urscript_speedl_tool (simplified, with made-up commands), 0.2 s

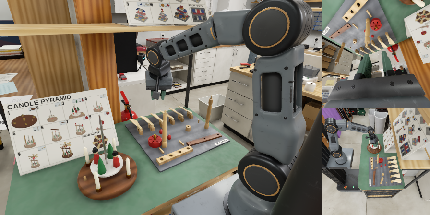R -8 302 681, -4 94 35, -99 0 -12, 28. Base. Camera 622, 1 47 88, 100 -2 0

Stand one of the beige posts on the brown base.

speedl(in_tool([-0.019, -0.056, 0.090, -0.15, 0.15, -0.45]), a=5)
rq_move(157)
set_base([0.000, 0.000, 0.00])
